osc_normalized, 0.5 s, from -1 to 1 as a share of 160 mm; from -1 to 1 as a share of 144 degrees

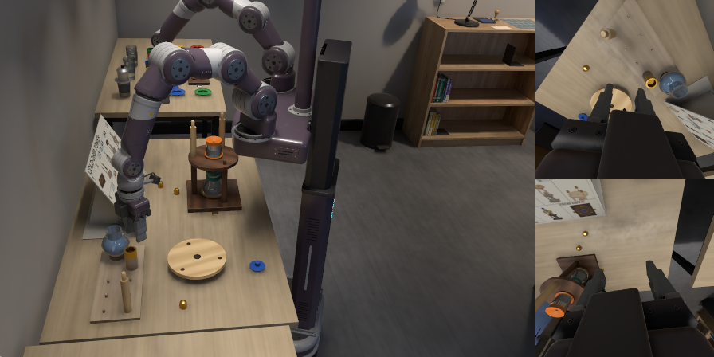R 504 -228 311, 0 0 -100, 42 -91 0, 74. L 319 491 215, 0 -2 -100, 84 -54 1, 42. Base. Camera -211 1540 1103, 14 -84 -52, -98 -20 6

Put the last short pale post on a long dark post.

[0.000, 0.003, 0.000, 0.000, 0.000, 0.000, -0.57, -0.008, 0.522, -0.151, 0.000, -0.001, -0.041, 0.11, 0.000, 0.000, 0.000]
